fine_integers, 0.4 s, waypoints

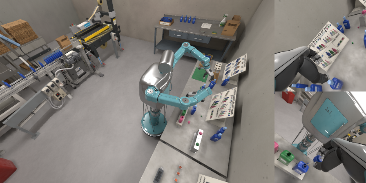R 370 53 245, 0 1 -100, -100 6 0, 21, tips 14 28 124, 22 64 125, 4 64 126. L 454 382 308, 0 0 -100, -97 26 0, 48, tips 15 -15 124, 21 -78 125, 4 -78 125. Base. Camera 333 -827 1308, -38 51 -77, 85 53 -7
36967,5345,24540,-21426,22867,129,2079,1435,2834,12416,2186,6408,12485,417,6418,12592,45430,38162,30848,19147,-24887,49,4804,1494,-1518,12427,2107,-7810,12544,428,-7834,12503,0,0,0

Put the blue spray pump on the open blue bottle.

37225,5147,16739,-21424,22868,131,628,1535,3634,12316,2158,6030,12384,417,5918,12392,45447,38162,30843,19146,-24887,46,4825,1472,-1476,12428,2104,-7831,12545,426,-7834,12507,7,10,-1
